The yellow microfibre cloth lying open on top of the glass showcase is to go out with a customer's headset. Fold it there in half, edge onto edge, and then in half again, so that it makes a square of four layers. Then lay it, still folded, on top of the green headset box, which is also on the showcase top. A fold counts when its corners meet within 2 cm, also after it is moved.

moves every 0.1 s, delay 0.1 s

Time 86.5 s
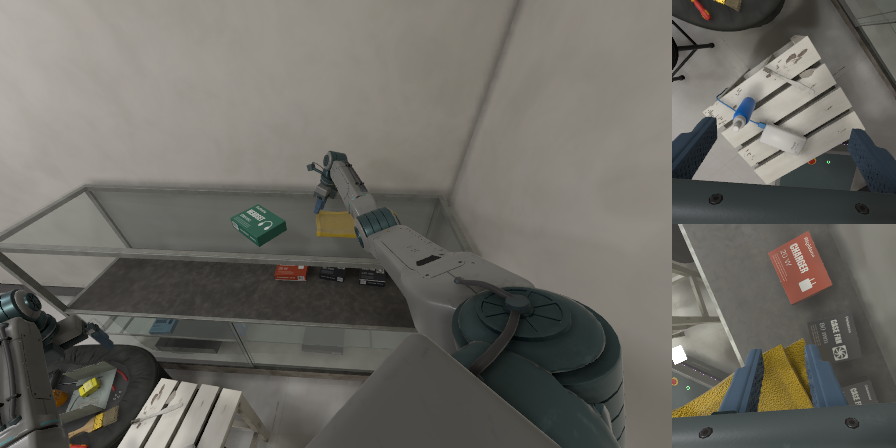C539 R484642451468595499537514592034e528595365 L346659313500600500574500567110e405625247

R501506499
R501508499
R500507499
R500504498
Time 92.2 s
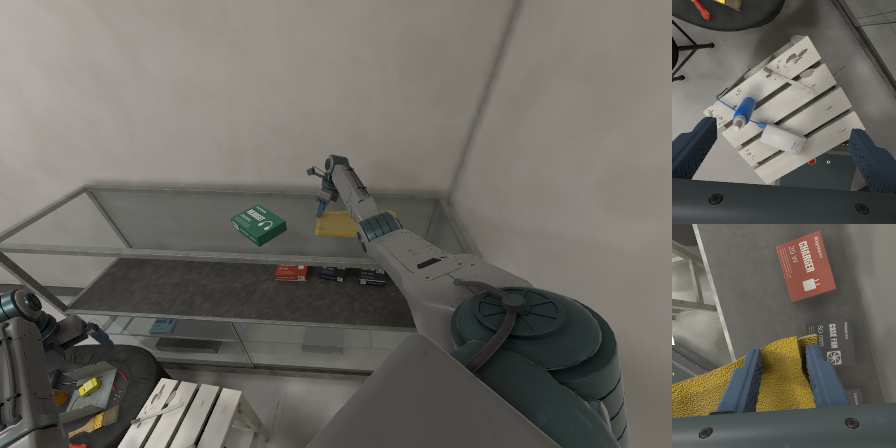C539 R485645450468595498524510597034e530598364 L346659313500600500574500567110e405625247

hold
hold
hold
R500499498504500499500
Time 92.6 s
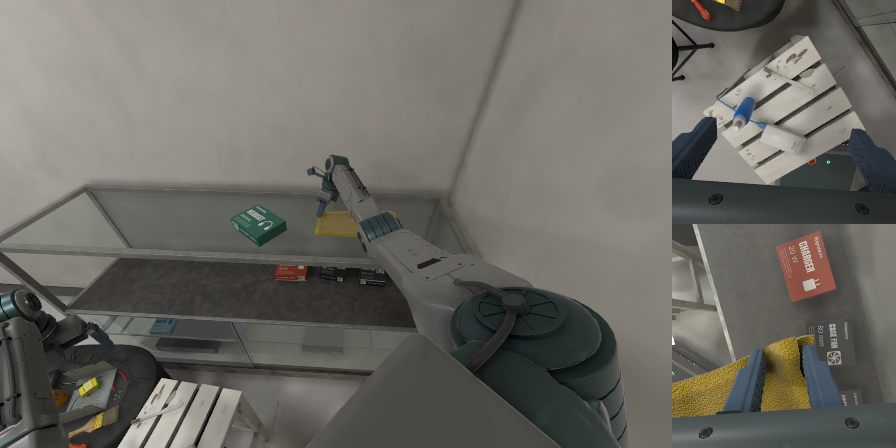C539 R485645450468595498524510597030e530598364 L346659313500600500574500567110e405625247

R500499498508500498500
R500498497511500497500
R500497497511501497500
R500498497508501498500
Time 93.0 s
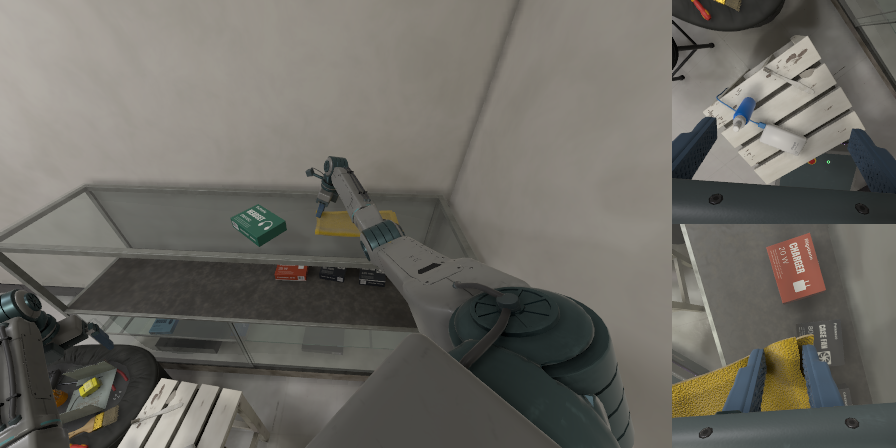C539 R485645449470595506524502597030e532603362 L346659313500600500574500567110e405625247

R500498498
R500499498502500500500
R500499499
hold
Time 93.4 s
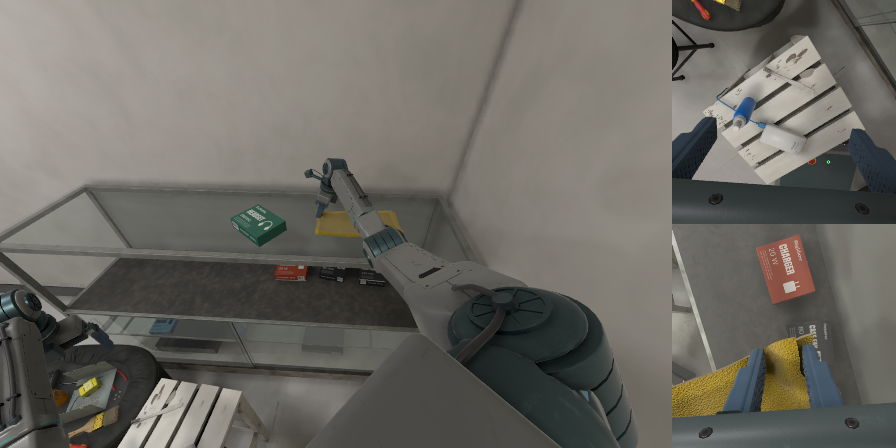C539 R485644449471595511524496597030e534608360 L346659313500600500574500567110e405625247

hold
R500499498500500500507
hold
hold
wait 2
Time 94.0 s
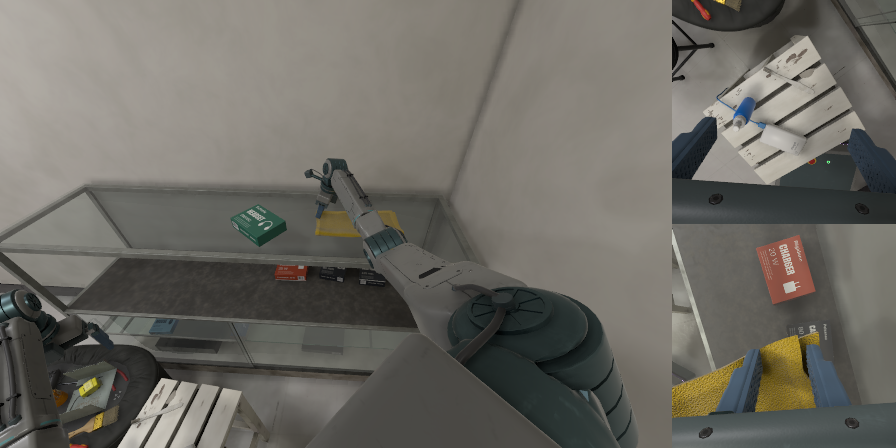C539 R485644449471595511524496597037e534608360 L346659313500600500574500567110e405625247

hold
R500500499
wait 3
R500499498501500500490
R500499498501500500490
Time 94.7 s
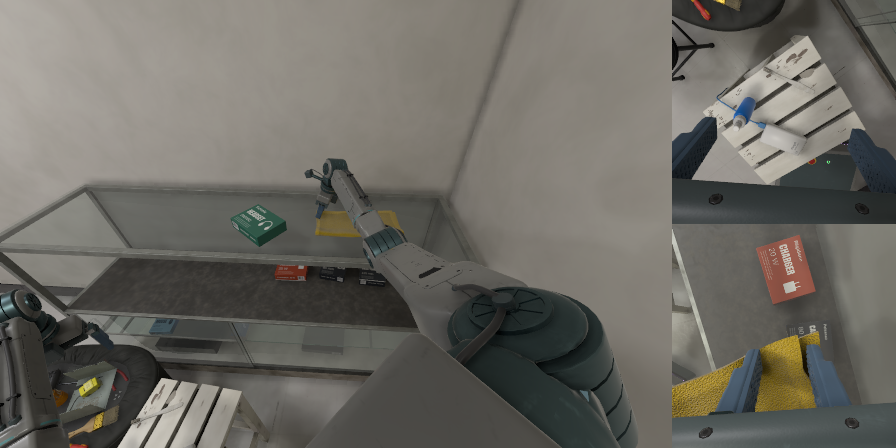C539 R485644449471595511524496597037e534608360 L346659313500600500574500567110e405625247

R500500499500500500490
R500500499
hold
R500499498501500500490
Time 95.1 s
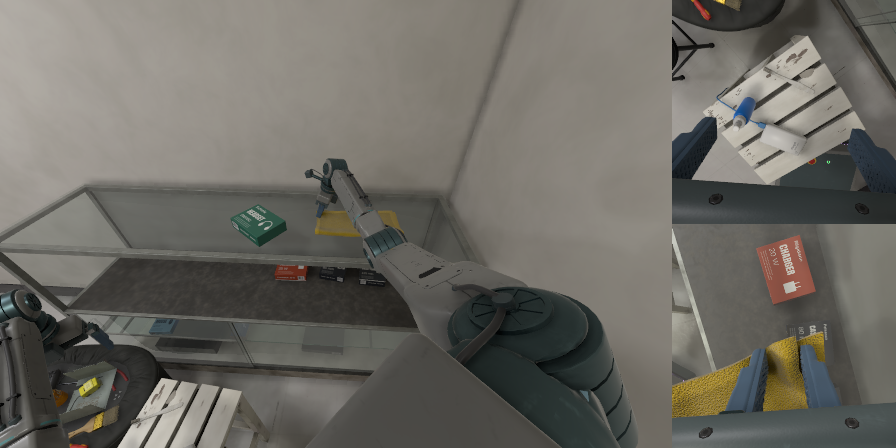C539 R485645449471595511524496597027e534607360 L346659313500600500574500567110e405625247

R500499499501500500490
R500499499501500500491
R500500499500500500491
R500499498500500500495
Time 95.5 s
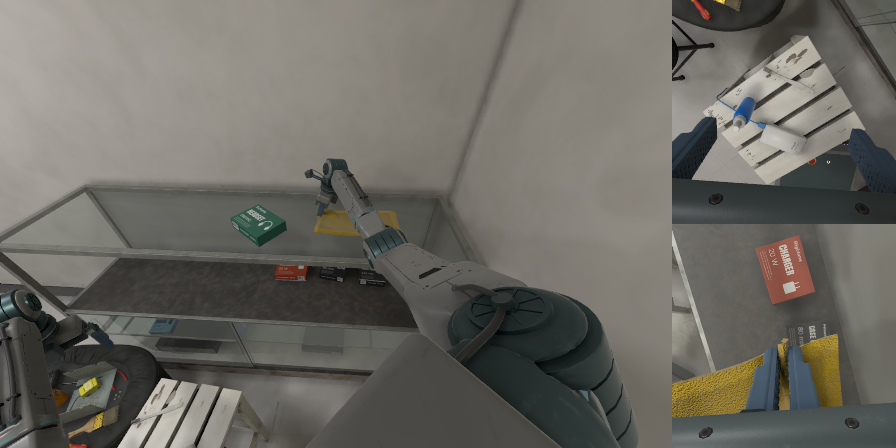C539 R485644449471595511524496597007e534608360 L346659313500600500574500567110e405625247

hold
R500500499
R500500499
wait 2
R500494499
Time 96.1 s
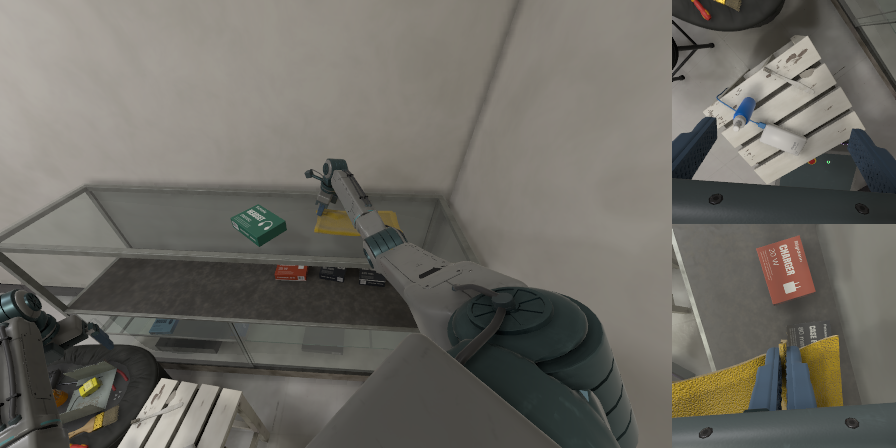C539 R485645449471595511524496597004e534608360 L346659313500600500574500567110e405625247

R501489499
R501483500
R502478501
R503475503
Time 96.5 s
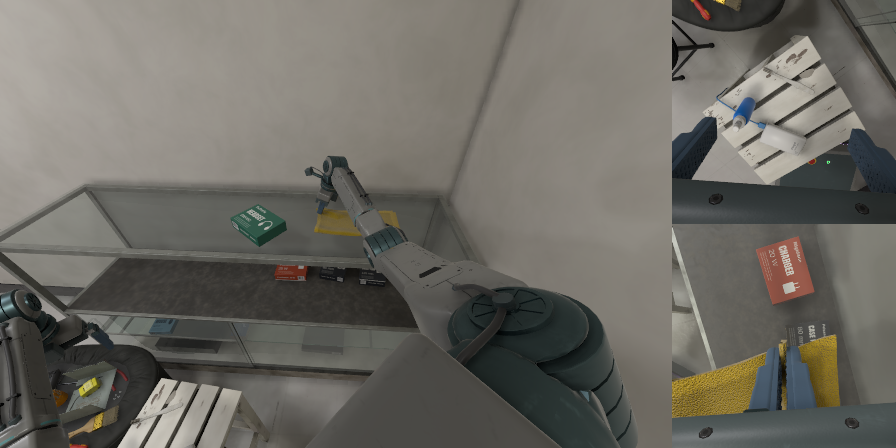C539 R485641449471595511524496597004e534606360 L346659313500600500574500567110e405625247

R504475505
R504479505
R503484504
R502489503
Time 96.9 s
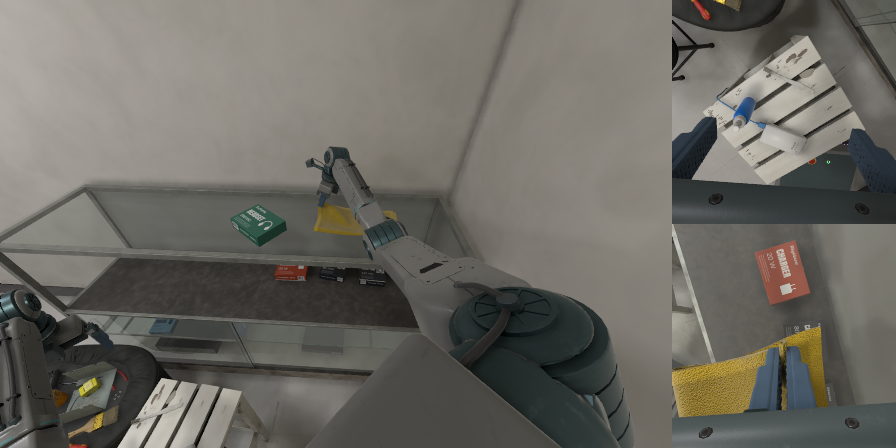C539 R487634452471595511524496597004e534602363 L346659313500600500574500567110e405625247

hold
hold
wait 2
R499502500
R498506503
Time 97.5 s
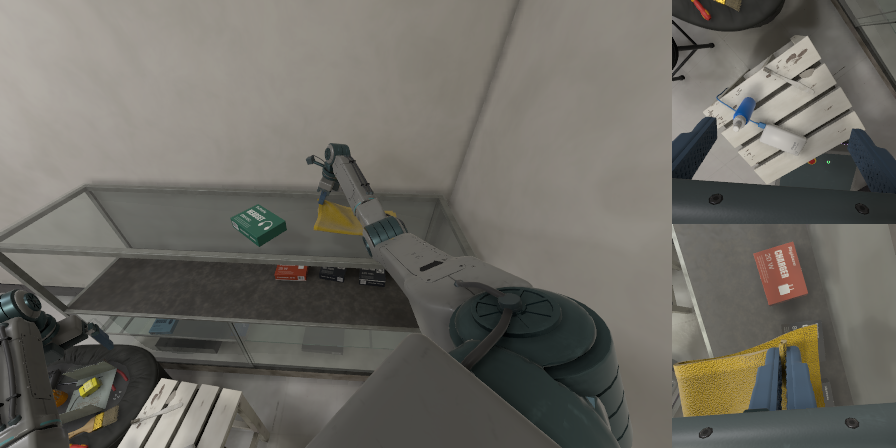C539 R487633452471595511524496597004e534601363 L346659313500600500574500567110e405625247

R497512505
R497515506
R497516505
R497512503
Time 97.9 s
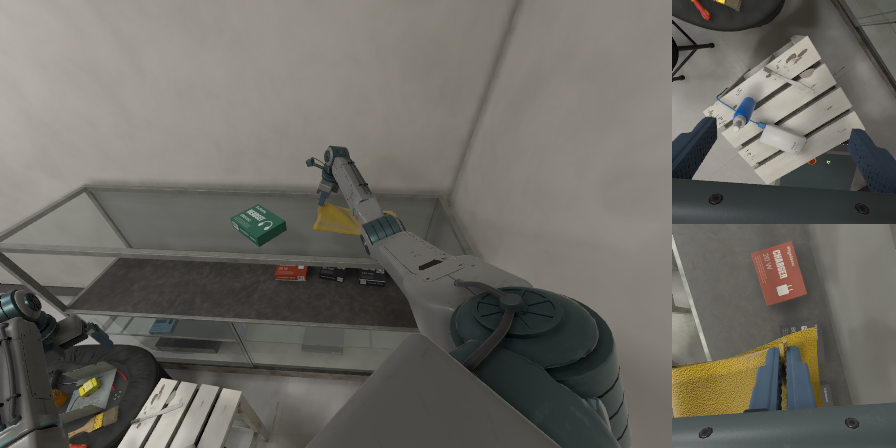C539 R486637454471595511524496597004e532600363 L346659313500600500574500567110e405625247

R498506501
hold
hold
hold
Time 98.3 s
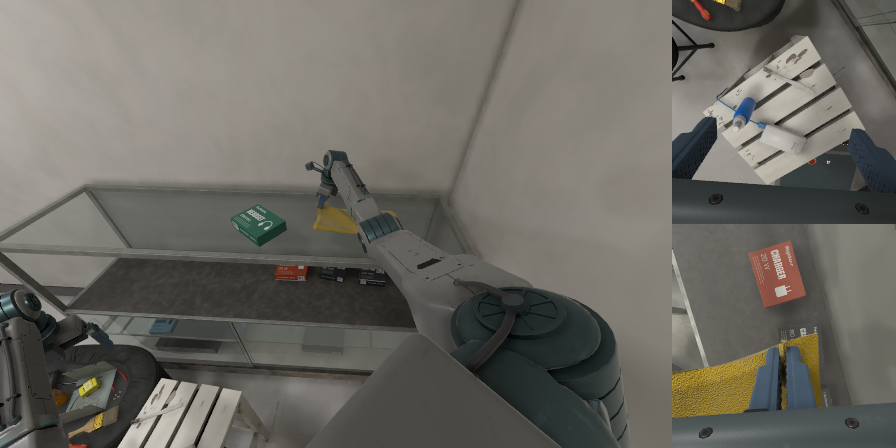C539 R485640456471595511524496597004e530599364 L346659313500600500574500567110e405625247

R501498498501500500540
R500498498500500500540
R500498498500500500540
R500498498500500500540
R500498498501500500540
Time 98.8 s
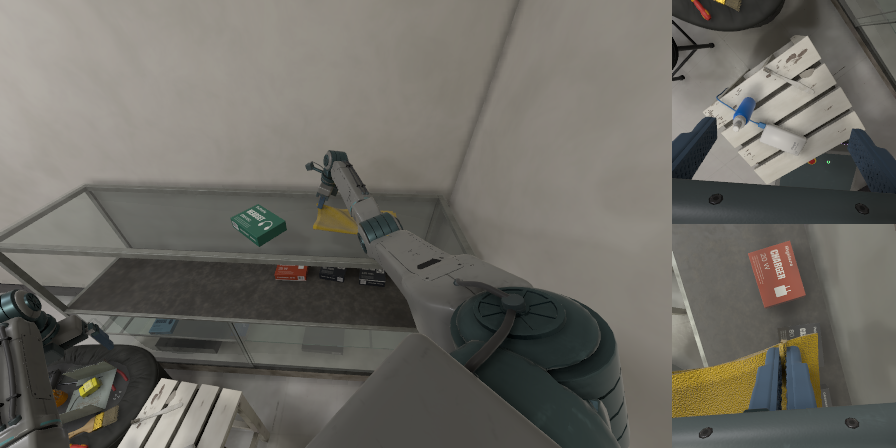C539 R485640456471595511524496597004e530599364 L346659313500600500574500567110e405625247

R501498498501500500540
R501498498500500500540
R501498498500500500522
hold
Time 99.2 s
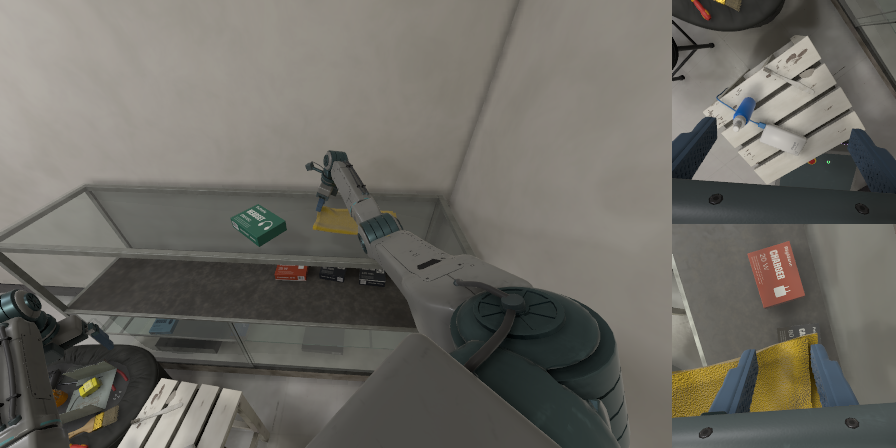C539 R486640456471595511524496597044e530599364 L346659313500600500574500567110e405625247

hold
hold
hold
hold
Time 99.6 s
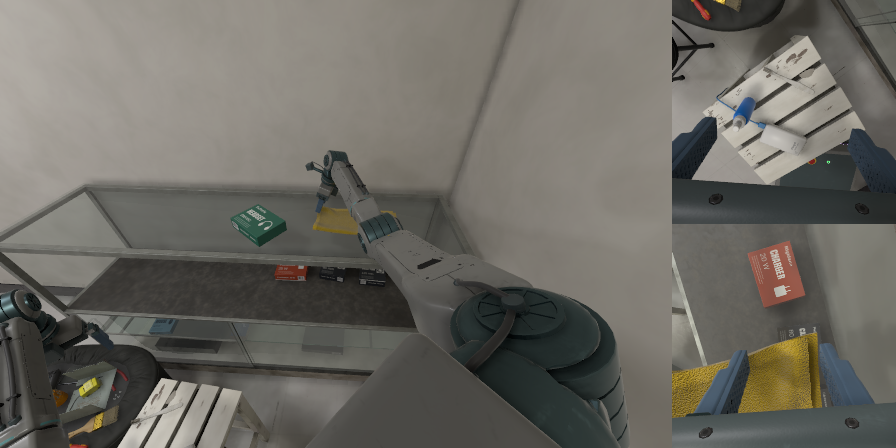C539 R486640456471595511524496597058e530599364 L346659313500600500574500567110e405625247

hold
R500497498
R501492498
R503486499
R506479499
R508475500
R507476499
